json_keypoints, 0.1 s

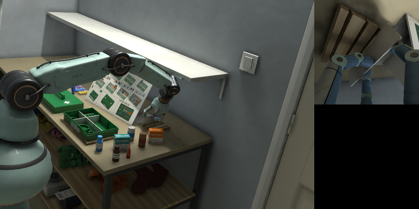R 684 87 56, 8 44 -89, -8 90 43, 35, tips 0 4 131, 35 20 148, -27 16 149. Base. Camera -380 -1092 779, 62 69 -38, 77 -63 14
{"arm": {"points": [674.5, 34.5, 163.1, 686.3, 62.7, 43.9, 682.0, 112.0, 67.7], "thumb": [0.0, 4.2, 131.4], "index": [35.3, 20.5, 147.8], "middle": [-27.1, 15.6, 149.0]}, "base": [0.0, 0.0, 0.000]}

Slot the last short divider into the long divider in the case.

{"arm": {"points": [674.3, 32.5, 162.7, 686.7, 60.8, 43.4, 682.2, 111.3, 68.3], "thumb": [0.0, 11.2, 126.4], "index": [35.0, 19.9, 147.8], "middle": [-25.2, 14.0, 148.8]}, "base": [0.0, -0.1, 0.000]}
